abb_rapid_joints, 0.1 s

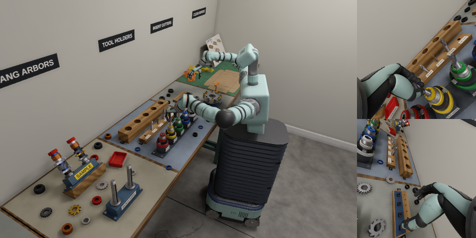R joints 33 97 -8 114 118 -71 24, 480 -343 202, 0 0 -100, 87 49 0, 62, tips 13 2 105, 20 77 105, 6 77 105. L joints 96 93 -82 120 91 -56 59, 527 271 170, 3 -3 -100, -96 26 -4, 3, tips 14 -30 104, 20 -44 106, 5 -47 105. Torso joints 184. Base. Camera 254 1501 1002, 15 -82 -55, -97 -22 6
T_ROB_R: MoveAbsJ [32.6,97.1,-8.3,114.4,118.4,-70.8,23.6], vmax, fine, tool0;
T_ROB_R: g_MoveTo 62.3;
T_ROB_R: Set_thumb [12.6,1.8,104.6];
T_ROB_R: Set_index [19.7,76.6,105.5];
T_ROB_R: Set_middle [5.5,76.7,105.2];
T_ROB_L: MoveAbsJ [95.9,92.7,-82.4,119.6,91.1,-56.1,58.7], vmax, fine, tool0;
T_ROB_L: g_MoveTo 2.9;
T_ROB_L: Set_thumb [13.7,-29.9,104.0];
T_ROB_L: Set_index [20.1,-43.7,105.8];
T_ROB_L: Set_middle [5.1,-47.0,105.2];
Set_torso [184.2];
Set_base [0.0,0.0,0.0];

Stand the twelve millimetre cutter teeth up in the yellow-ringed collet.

T_ROB_R: g_MoveTo 62.7;
T_ROB_R: Set_thumb [12.7,1.2,104.6];
T_ROB_R: Set_index [19.6,77.2,105.3];
T_ROB_R: Set_middle [5.6,76.9,105.2];
T_ROB_L: MoveAbsJ [95.2,92.5,-82.5,119.7,89.9,-55.4,59.0], vmax, fine, tool0;
T_ROB_L: g_MoveTo 0.0;
T_ROB_L: Set_thumb [14.0,-40.0,100.5];
T_ROB_L: Set_index [18.6,-38.6,103.9];
T_ROB_L: Set_middle [4.9,-40.9,102.2];
Set_base [-0.1,-0.1,0.0];
